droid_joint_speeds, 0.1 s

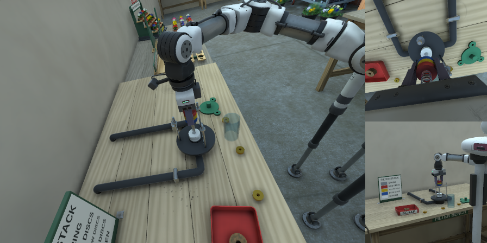R joints 30 106 -86 87 106 -95 47, 772 150 168, 0 0 -100, 21 -98 0, 41. Torso joints 568. Base. Camera 673 526 534, 23 -68 -70, -97 -14 -19

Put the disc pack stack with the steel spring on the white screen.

[0.01, -0.08, -0.05, 0.05, -0.08, 0.06, 0.02, 0.72, 0.000, 0.000, 0.000, 0.00]
